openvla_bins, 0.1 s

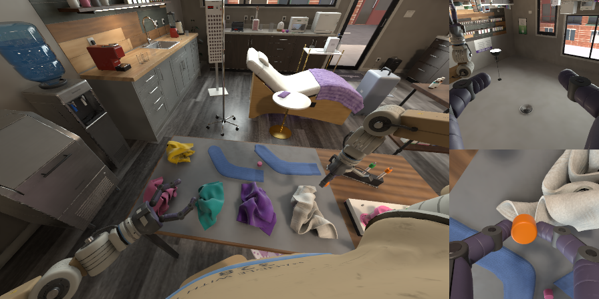R 417 135 618, -1 69 72, -84 39 -39, 19, tips 0 -18 145, 0 17 146. L -126 131 468, 73 -49 47, -68 -53 51, 70, tips 0 43 146, 0 -43 146. Base. Head -22 46. Camera 1508, 0 -69 -72

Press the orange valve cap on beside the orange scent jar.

136 126 127 129 131 131 8 128 128 128 128 128 128 128 128 128 128 128 128 142 128 128 128 128 128 128 128 128 128 128 128
